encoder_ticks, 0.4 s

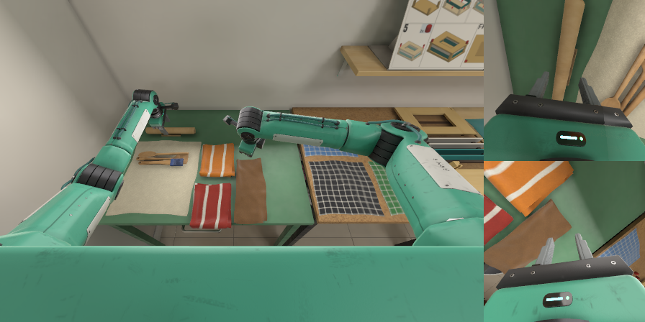R joints 68 22 -87 101 51 -90 13, 583 -40 932, 30 -8 -95, 86 -40 31, 44. L joints 48 22 -26 52 32 -78 -85, 790 373 849, 27 0 -96, -96 0 -27, 62. Torso joints 725. Base. Head 0 55. Camera 129 1 1504, 57 0 -82, 0 -100 0
2826,2300,1061,3196,2627,1024,2196,44,2596,2302,1750,2639,2416,1164,1082,62,725,0,0,2048,2048,2674

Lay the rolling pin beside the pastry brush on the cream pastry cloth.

2826,2300,1061,3196,2628,1024,2196,44,2597,2298,1748,2636,2413,1168,1085,62,725,0,0,2048,2048,2674
